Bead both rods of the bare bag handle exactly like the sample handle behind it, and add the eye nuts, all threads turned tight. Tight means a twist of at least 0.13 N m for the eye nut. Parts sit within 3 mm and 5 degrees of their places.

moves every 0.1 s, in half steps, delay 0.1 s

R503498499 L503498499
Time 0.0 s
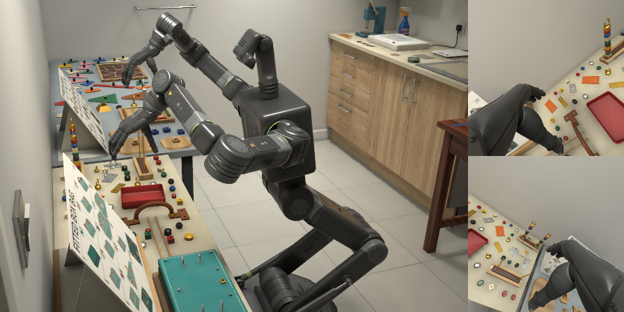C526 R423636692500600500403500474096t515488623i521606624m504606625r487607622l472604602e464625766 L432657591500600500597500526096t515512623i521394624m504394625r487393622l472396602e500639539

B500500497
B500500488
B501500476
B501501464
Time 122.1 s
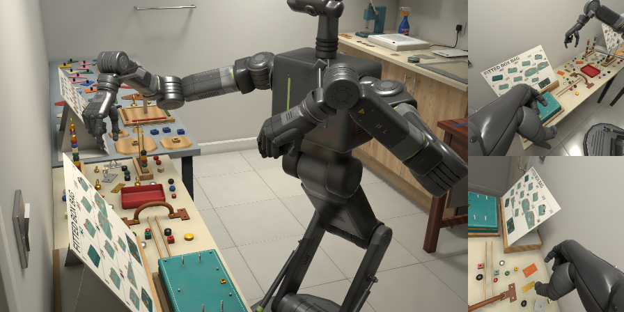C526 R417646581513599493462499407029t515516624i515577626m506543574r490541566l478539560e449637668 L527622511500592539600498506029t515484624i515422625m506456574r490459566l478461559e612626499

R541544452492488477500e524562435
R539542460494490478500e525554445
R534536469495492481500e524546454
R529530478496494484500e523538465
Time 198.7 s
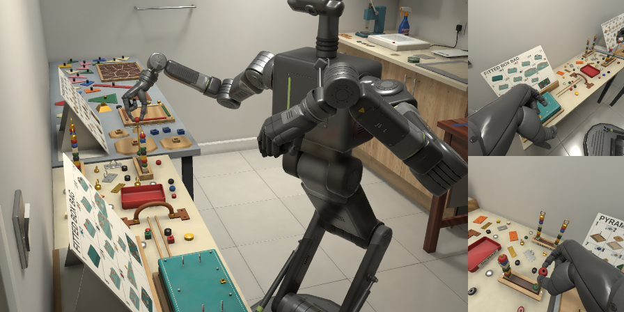C526 R414669694513592463406500466007t516530624i516560625m507545563r490542556l478541551e501655726 L527622512500592539600498506029t515484624i515422625m506456574r490459566l478461559e612625499

R499542497
R501562498
R501576498
R501586498e519524490
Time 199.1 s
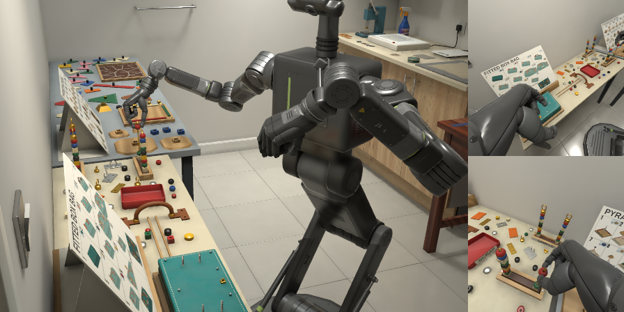C526 R414679694513592463406500466007t516530624i516560625m507545563r490542556l478541551e504660724 L527622512500592539600498506029t515484624i515422625m506456574r490459566l478461559e612625499

R501584498
R501574498
R501556498
R499530497
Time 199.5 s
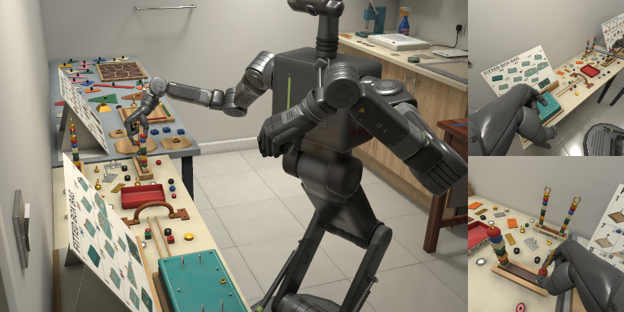C526 R414694694514592463406500466007t516530624i516560625m507545563r490542556l478541551e506663723 L527622512500592539600498506029t515484624i515422625m506456574r490459566l478461559e612625499

hold
hold
R501498498
hold
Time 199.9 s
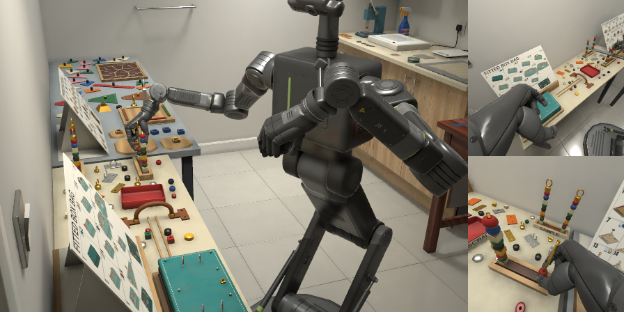C526 R414698694513592463406500466007t516530624i516560625m507545563r490542556l478541551e506664722 L527622512500592539600498506029t515484624i515422625m506456574r490459566l478461559e612625499

Rt500507498i501494498
R501500498t500499500i500499500
Ri500501500
R501502498t500499500i500502500
Rt500498500i500502500
R499502497t500497500i500502500
R499488497t500491500i500510500m500498503r500500503l500500502
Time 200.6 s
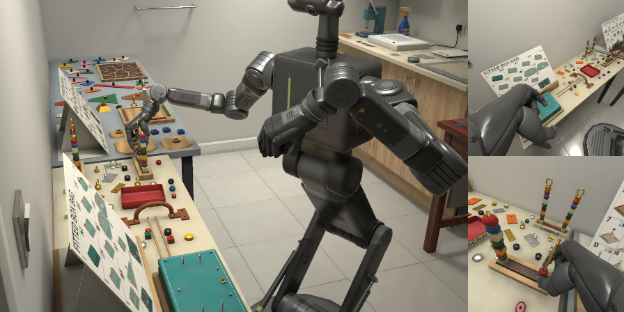C526 R414698694513592463406500466011t516527624i516563625m507545563r490542556l478541551e507664722 L527622511500592539600498506029t515484624i515422625m506456574r490459566l478461559e612625499

R501466498i500512500m500498504r500499504l500499503
R501430498i499510500m500498507r500497505l501498506
R501402498m500500506r500499506
R499378497m499501506l500500503
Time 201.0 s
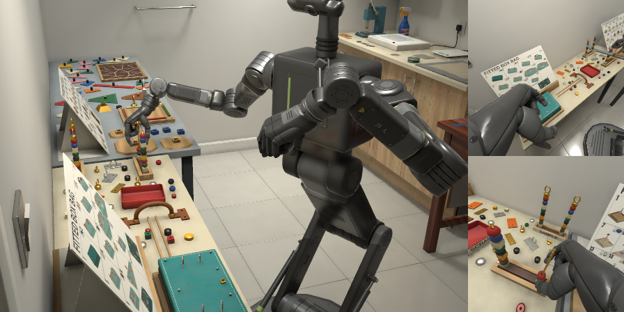C526 R414687694513592463406500467024t515519624i515575625m507543570r490540562l479539556e505661724 L527622512500592539600498506029t515484624i515422625m506456574r490459566l478461559e612625499

R499370497r500501503l500500502
R493394473500498500500r500500502l500500502
R479442428500494500500m500500501
R467490389499492502500e454480492
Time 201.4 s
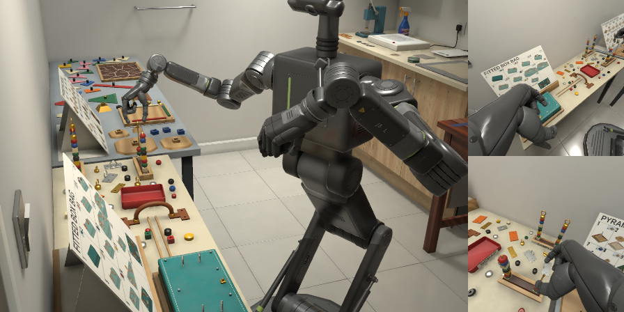C526 R414668692513592463406500466026t515518624i515575625m506543573r490540565l478539559e501655726 L528622512500592539600498506029t515484624i515422625m506456574r490459566l478461559e612625499

R462524370498488503500e452484486
R460542366498488503500m500500501
R461548364498486503500
R461550367497486505500
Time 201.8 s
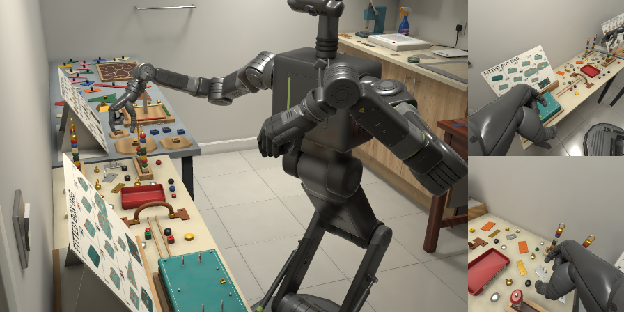C526 R405674664515592464410498457025t515518624i515575625m506543574r490540566l478539559e488651722 L527622511500592539600498506029t515484624i515422625m506456574r490459566l478461559e612625499

R461550367495486504500
R462550370495488504500
R463548375497490505500
R464548378497490505500
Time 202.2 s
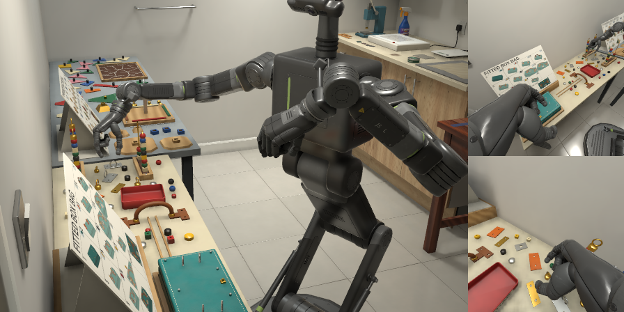C526 R398684638517592464414496449025t516519624i515575625m506543574r490540566l478539559e474647713 L527622511500592539600497506029t515484624i515422625m506456574r490459566l478461559e612625499

R462546374497488505500
R460548369497486505500
R461550364497486505500
R463550363497486505500
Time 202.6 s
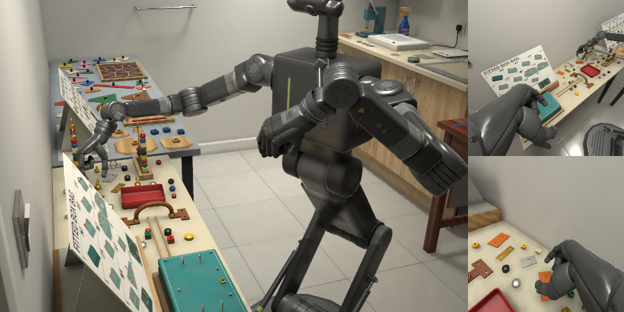C526 R390694614518591464419493442025t516519624i515575625m506543574r490540566l478539559e464656691 L527622511500592539600497506029t515484624i515422625m506456574r490459566l478461559e612625499

R465546369497486505500
R469542381499488506500
R478532411500492504500
R486520441500494504500
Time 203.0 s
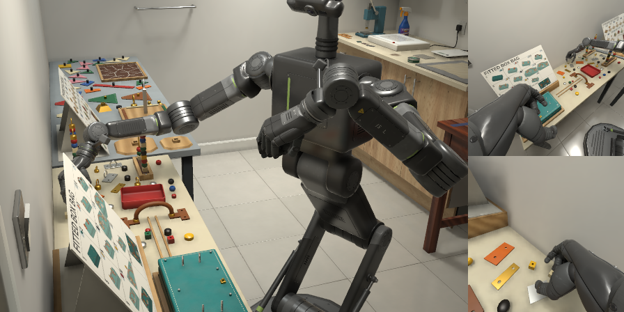C526 R384702591519591464424491436025t516519624i515575625m506543574r490540566l478539559e459659665 L527622511500592539600497506029t515484624i515422625m506456574r490459566l478461559e612625499

R494508471
hold
hold
hold
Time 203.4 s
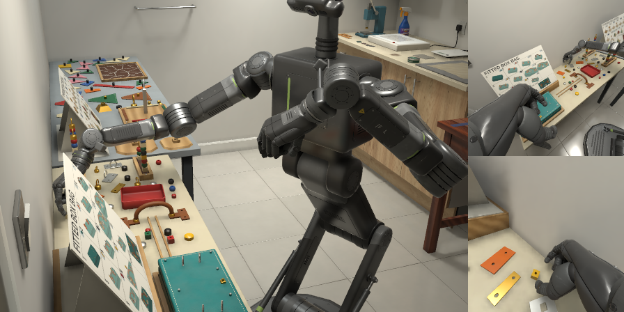C526 R383703588518592464425490435025t516519624i515575625m506543574r490540566l478539559e458658660 L527622511500592539600498506029t515484624i515422625m506456574r490459566l478461559e612625499

hold
hold
R503498502
hold
R502498504
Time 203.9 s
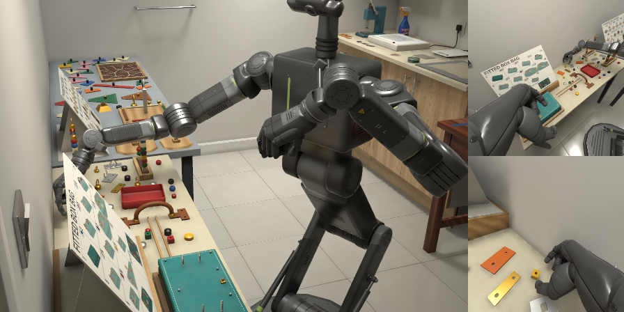C526 R383704588518592464425490435025t516519624i515575625m506543574r490540566l478539559e458658660 L527622511500592539600497506029t515484624i515422625m506456574r490459566l478461559e612625499

hold
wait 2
R505508496t499504500i500496500
R507518492500498500500
R509526489500496500500i500496500
